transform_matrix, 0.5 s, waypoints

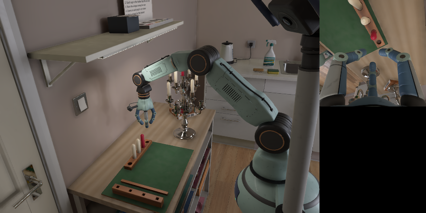R 585 -134 166, -2 1 -100, 49 -87 -2, 35, tips 0 -26 147, 22 13 146, -22 13 146. Base. Camera 82 816 775, 37 -82 -43, -92 -39 -4
matrix: 0.869 0.495 -0.021 0.585 0.495 -0.869 0.013 -0.134 -0.012 -0.022 -1.000 0.166; gripper: 0.035; thumb: 0.000 -0.026 0.147; index: 0.022 0.013 0.146; middle: -0.022 0.013 0.146
base: 0.000 0.000 0.000

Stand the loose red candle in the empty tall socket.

matrix: 0.870 0.494 -0.007 0.605 0.494 -0.870 -0.003 -0.104 -0.008 -0.001 -1.000 0.134; middle: -0.023 0.013 0.146
